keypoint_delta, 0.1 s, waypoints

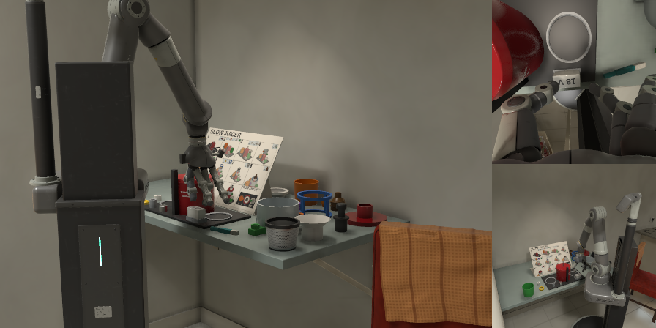R -160 483 2100, 1 100 0, 56 0 -83, 55, tips 0 -40 176, 30 123 159, 0 38 178, -30 124 157. Base. Camera 1317, 0 17 98, 100 1 0

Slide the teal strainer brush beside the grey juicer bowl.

R524487476523499491477499507t500508500i500501499m500492499r500500500 B499500500
